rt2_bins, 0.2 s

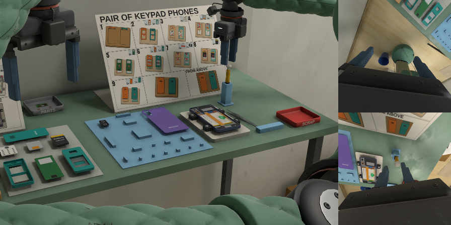R 661 -421 146, 0 0 -100, 2 -100 0, 34. L 550 327 302, 0 0 -100, 0 -100 0, 110. Camera -111 798 604, 58 -71 -41, -77 -64 3

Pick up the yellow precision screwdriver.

0 128 123 128 128 128 128 176 128 128 128 128 128 128 0
